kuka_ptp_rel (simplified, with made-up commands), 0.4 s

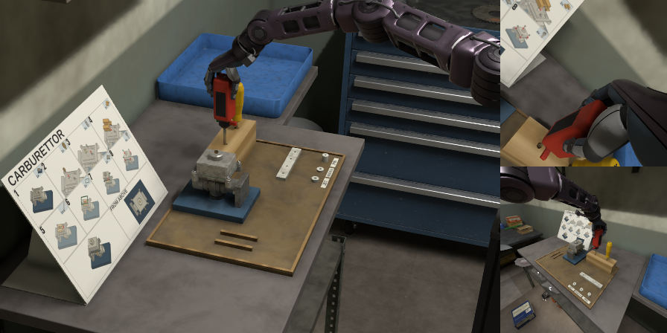R joints 78 123 -116 44 118 -34 1, -72 -788 1120, -4 0 -100, 7 -100 -1, 35, tips 14 14 104, 18 63 105, 2 62 105, -11 62 102, -23 58 92. Torso joints 843. Base. Camera 1508 -36 2002, -78 -34 -53, -40 92 1

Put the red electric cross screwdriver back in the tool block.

PTP_REL {A1 2.15, A2 -0.43, A3 -1.92, A4 -0.67, A5 -0.35, A6 0.71, A7 -0.19}
GRIP(20.0)
